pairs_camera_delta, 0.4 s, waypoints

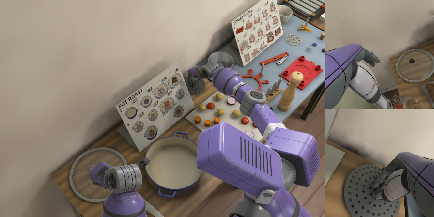R 163 -134 1862, 1 59 81, -54 -68 50, 4, tips 14 38 125, 24 56 126, 6 60 126, -10 40 66. L -170 236 1100, 1 58 81, 81 47 -35, 96, tips 15 12 123, 23 -106 124, 6 -106 125, -10 -40 67. Base. Camera 2196, -1 -58 -81

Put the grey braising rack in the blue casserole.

R: position x=+1 y=-3 z=-4 rotation rx=+0.0 ry=+0.1 rz=-0.1 grip=-4 thumb thumb_x=+1 thumb_y=+7 thumb_z=-4 index index_x=-2 index_y=-5 index_z=-1 middle middle_x=+0 middle_y=-5 middle_z=-2 ring ring_x=+0 ring_y=+1 ring_z=-5 | L: position x=+0 y=+0 z=+0 thumb thumb_x=+0 thumb_y=+0 thumb_z=+0 index index_x=-1 index_y=+0 index_z=+0 middle middle_x=+0 middle_y=+0 middle_z=+0 ring ring_x=+0 ring_y=+0 ring_z=+0 | base forward=+0 left=+0 turn_left=+0.0
